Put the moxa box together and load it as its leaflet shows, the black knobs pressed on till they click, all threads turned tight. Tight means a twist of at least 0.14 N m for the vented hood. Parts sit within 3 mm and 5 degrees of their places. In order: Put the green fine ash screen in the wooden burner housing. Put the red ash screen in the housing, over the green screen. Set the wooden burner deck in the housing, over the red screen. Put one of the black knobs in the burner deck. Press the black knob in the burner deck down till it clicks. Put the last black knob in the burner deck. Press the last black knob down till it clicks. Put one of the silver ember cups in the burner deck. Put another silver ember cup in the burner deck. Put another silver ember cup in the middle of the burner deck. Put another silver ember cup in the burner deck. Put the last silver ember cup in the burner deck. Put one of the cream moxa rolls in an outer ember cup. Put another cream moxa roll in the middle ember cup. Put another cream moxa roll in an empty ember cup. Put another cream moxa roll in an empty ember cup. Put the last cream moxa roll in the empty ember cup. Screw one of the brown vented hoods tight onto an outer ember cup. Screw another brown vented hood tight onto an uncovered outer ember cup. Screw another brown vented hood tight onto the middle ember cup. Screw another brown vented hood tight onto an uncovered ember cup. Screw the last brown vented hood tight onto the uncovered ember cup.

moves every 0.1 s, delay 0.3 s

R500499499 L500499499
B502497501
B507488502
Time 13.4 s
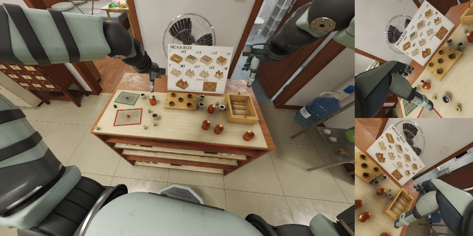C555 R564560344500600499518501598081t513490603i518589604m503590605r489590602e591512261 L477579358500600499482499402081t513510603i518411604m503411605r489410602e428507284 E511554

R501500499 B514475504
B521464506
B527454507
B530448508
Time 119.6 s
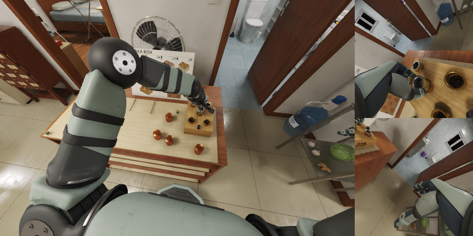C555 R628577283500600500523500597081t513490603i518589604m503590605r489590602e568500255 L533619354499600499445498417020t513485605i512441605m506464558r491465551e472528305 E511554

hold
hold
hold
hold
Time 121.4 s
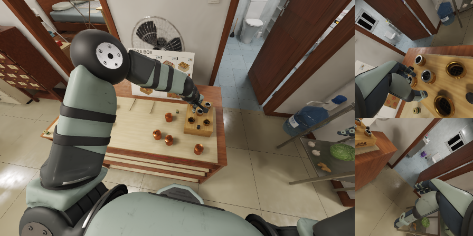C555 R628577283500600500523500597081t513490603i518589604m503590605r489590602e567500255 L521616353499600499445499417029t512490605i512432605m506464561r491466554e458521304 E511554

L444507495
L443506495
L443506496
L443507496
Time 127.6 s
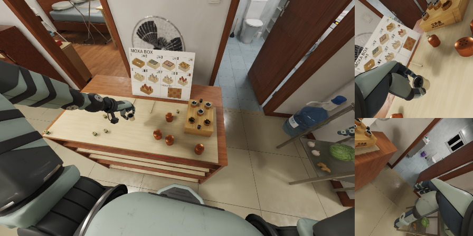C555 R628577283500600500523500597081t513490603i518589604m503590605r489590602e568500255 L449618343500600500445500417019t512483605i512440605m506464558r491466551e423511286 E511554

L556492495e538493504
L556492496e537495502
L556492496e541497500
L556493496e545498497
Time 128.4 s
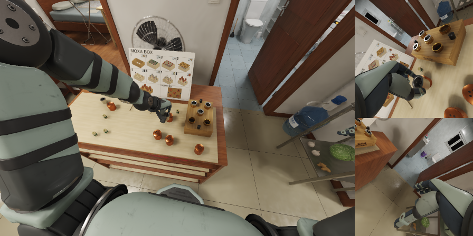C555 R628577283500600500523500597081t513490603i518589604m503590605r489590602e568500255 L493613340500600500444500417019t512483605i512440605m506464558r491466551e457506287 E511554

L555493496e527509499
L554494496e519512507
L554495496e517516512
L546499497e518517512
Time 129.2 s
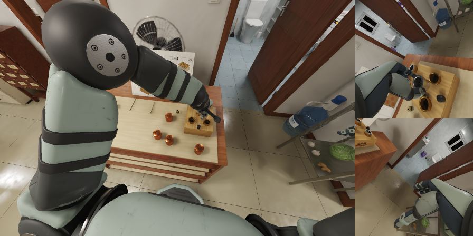C555 R628577283500600500523500597081t513490603i518589604m503590605r489590602e568500255 L537609338499600500444499417019t512483605i512440605m506464558r491466551e479514289 E511554

L498499499
hold
hold
hold
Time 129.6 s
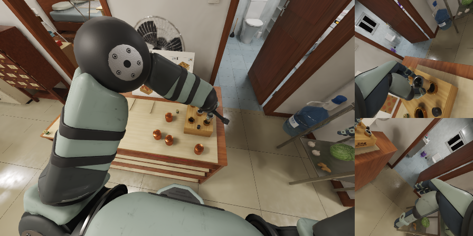C555 R628577283500600500523500597081t513490603i518589604m503590605r489590602e568500255 L541611337499600500444500417019t512483605i512440605m506464558r491466551e480516290 E511554

L497500500
hold
hold
hold
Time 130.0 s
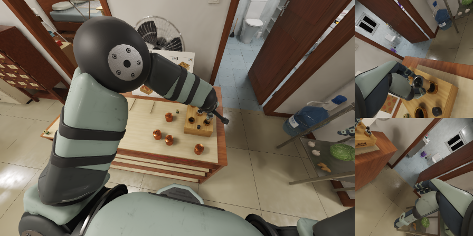C555 R628577283500600500523500597081t513490603i518589604m503590605r489590602e568500255 L541611337500600500444500417019t512483605i512440605m506464558r491466551e480516290 E511554

hold
L498506499
L498513500e501510511
L498516500e499514516
L498515501
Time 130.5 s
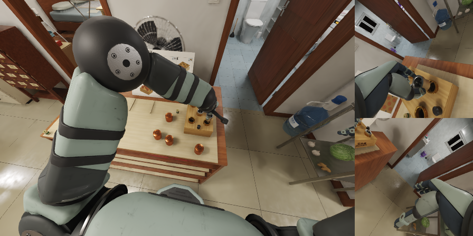C555 R628577283500600500523500597081t513490603i518589604m503590605r489590602e568500255 L541612338500600500444500417019t512483605i512440605m506464558r491466551e480516291 E511554

L498515500
L499514499
L499513499e502511509
L499511499e500511510
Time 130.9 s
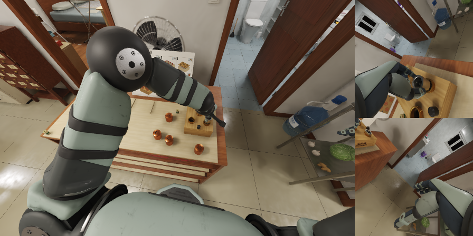C555 R628577283500600500523500597081t513490603i518589604m503590605r489590602e568500255 L540618338500600500444500417019t512483605i512440605m506464558r491466551e480521296 E511554

L499507500
hold
hold
hold
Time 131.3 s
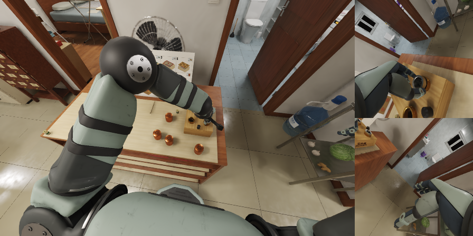C555 R628577283500600500523500597081t513490603i518589604m503590605r489590602e568500255 L540623338500600500444500417019t512483605i512440605m506464558r491466551e480525299 E511554

Lt500497500i501503500
L498499499t501500500i500501500
Lt500501500i500499500
L499499499
Lt500501500i500499500
L499496499t500502500i500499500
L498487500t500505500i500495500
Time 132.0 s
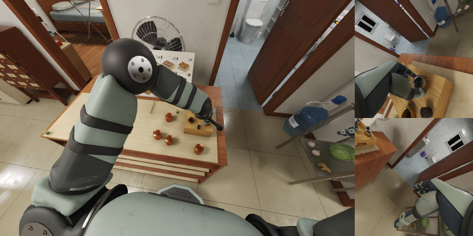C555 R628577283500600500523500597081t513490603i518589604m503590605r489590602e568500255 L540623338500600500444500417021t513485605i512438605m506464558r491466551e480525299 E511554

L493478501i500494500m500500502r500500502
L476479506500497500500m500500503r500501503
L458487512500493500500m500500503r500501503
L447495517500492499500m500500502r500500502
L444499518500492500500
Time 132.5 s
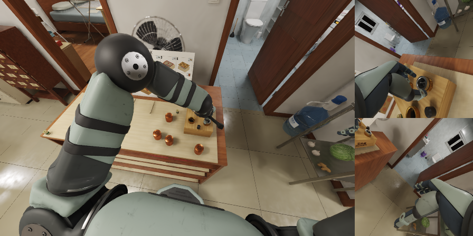C555 R628577283500600500523500597081t513490603i518589604m503590605r489590602e568500255 L538618338500600500445500417028t513489605i512433605m506464559r491466552e475520297 E511554

L443502517500492500500m500500501r500500501
L444503516500491500500
L445504516500491500500
L445504517500491500500
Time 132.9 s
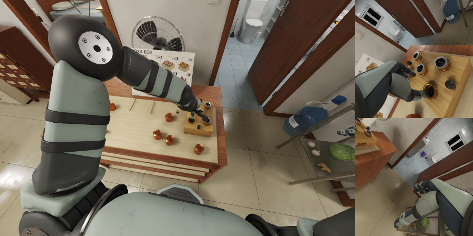C555 R628577283500600500523500597081t513490603i518589604m503590605r489590602e568500255 L517616345500600500454500411029t513490605i512432605m506464561r491466555e461517299 E511554

L444505517500492501500
L444505517500492501500
L445505517500492500500e464508502
L445504517500492500500e464509501
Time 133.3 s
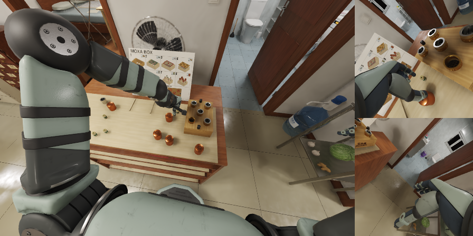C555 R628577283500600500523500597081t513490603i518589604m503590605r489590602e568500255 L495618353500600500466500406029t513490605i512432605m506464562r491466555e447517300 E511554

L444504517500491500500
L445504516500491500500
L445505516500492500500
L445504517500492500500
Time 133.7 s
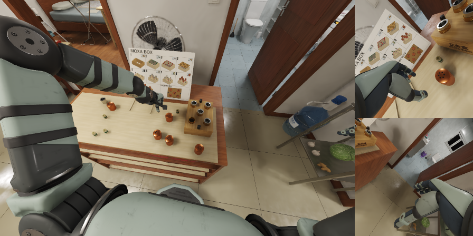C555 R628577283500600500523500597081t513490603i518589604m503590605r489590602e568500255 L472620360500600500477500403029t513490605i512432605m506464562r491466555e432520300 E511554

L445504517500491500500
L446504517501491500500
L446505516501492501500
L445505516500492501500
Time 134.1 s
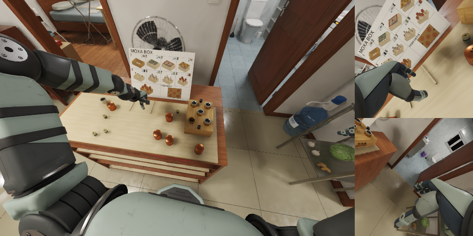C555 R628577283500600500523500597081t513490603i518589604m503590605r489590602e568500255 L446622368500600499491499400029t513490605i512432605m506464562r491466555e421524299 E511554

L446504516500492500500
L445504517500491500500e484519502
L445504517501491500500
L445505516500491500500
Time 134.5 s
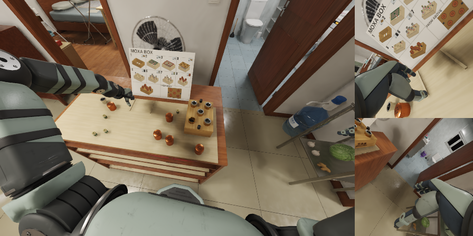C555 R628577283500600500523500597081t513490603i518589604m503590605r489590602e569500255 L427624375500600500501500400029t513490605i512432605m506464562r491466555e414529298 E511554

L446504516500492500500
L447504516500492501500
L447504516501492501500
L449504516501492500500
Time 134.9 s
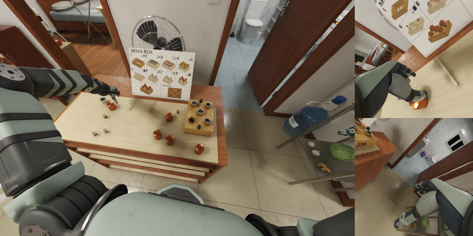C555 R628577283500600500523500597081t513490603i518589604m503590605r489590602e569500255 L404626382500600499514499401029t513490605i512432605m506464562r491466555e409537300 E511554

L459504512501493500500
L472504508
L487502503501498501500
hold
